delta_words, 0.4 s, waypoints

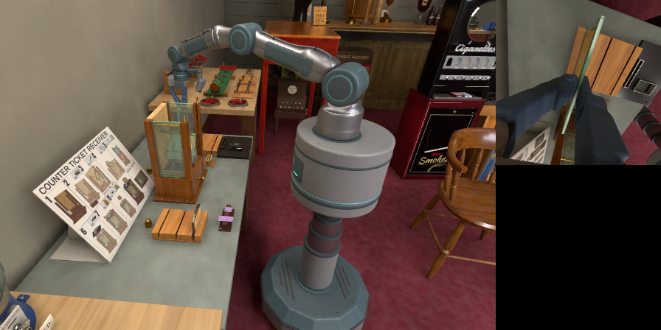R -309 522 1396, -2 100 0, 100 2 -8, 3. Base. Camera 743, 1 52 85, 100 -2 0

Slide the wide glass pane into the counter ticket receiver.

R right 52 up 137 near 62 tipaway 1 ccw 11 tipright 4 close 3 B500500500
